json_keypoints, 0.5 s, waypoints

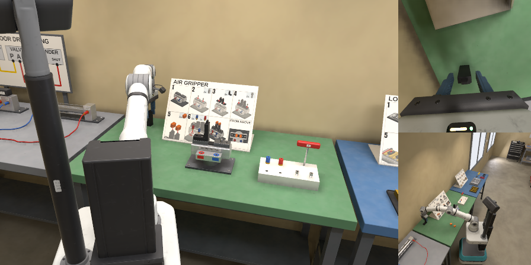R 787 -55 65, 0 0 -100, -85 53 0, 53. Base. Camera -727 -76 678, 89 -14 -43, -15 -99 2
{"arm": {"points": [787.2, -54.4, 185.5, 818.1, -73.7, 65.5, 756.5, -35.4, 65.4]}, "base": [0.0, 0.0, 0.000]}

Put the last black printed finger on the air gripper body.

{"arm": {"points": [786.2, -54.8, 168.2, 817.5, -73.9, 48.3, 755.8, -35.7, 48.1]}, "base": [0.6, 0.0, 0.000]}
